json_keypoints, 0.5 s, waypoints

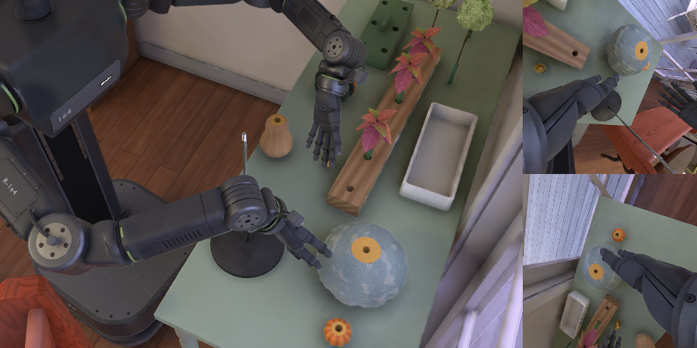R 667 41 263, 33 90 -30, 24 -39 -89, 39, tips 58 73 73, 28 120 81, 5 129 85, -20 124 78, -41 104 69. L 542 196 245, -11 -98 -15, -37 -10 93, 41, tips 58 -73 73, 28 -121 80, 5 -132 82, -19 -123 80, -41 -103 71. Base. Camera 878 -468 1179, -33 48 -82, 82 57 0
{"right": {"points": [627.2, -66.5, 299.1, 659.6, 52.4, 289.4, 673.8, 29.5, 236.8], "thumb": [57.9, 73.3, 72.8], "index": [28.2, 120.4, 81.4], "middle": [5.1, 129.5, 85.3], "ring": [-19.6, 124.1, 78.1], "little": [-41.0, 104.0, 69.1]}, "left": {"points": [555.0, 313.7, 263.1, 530.9, 192.7, 273.1, 553.0, 198.8, 217.1], "thumb": [57.7, -73.5, 73.0], "index": [28.5, -121.2, 80.3], "middle": [4.8, -132.0, 82.0], "ring": [-19.1, -123.1, 80.1], "little": [-41.0, -102.6, 70.8]}, "base": [0.0, 0.0, 0.000]}

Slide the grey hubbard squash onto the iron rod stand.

{"right": {"points": [617.5, -70.9, 279.0, 649.6, 48.1, 269.4, 663.8, 25.2, 216.4], "thumb": [58.0, 73.0, 73.3], "index": [28.5, 122.5, 78.1], "middle": [5.2, 131.9, 81.6], "ring": [-19.2, 123.7, 78.5], "little": [-41.1, 104.2, 69.7]}, "left": {"points": [594.7, 302.1, 231.3, 565.3, 184.1, 253.7, 587.8, 183.2, 198.0], "thumb": [57.6, -73.4, 72.9], "index": [29.2, -122.5, 77.9], "middle": [4.8, -131.7, 82.2], "ring": [-19.4, -124.7, 78.8], "little": [-40.6, -103.6, 69.5]}}
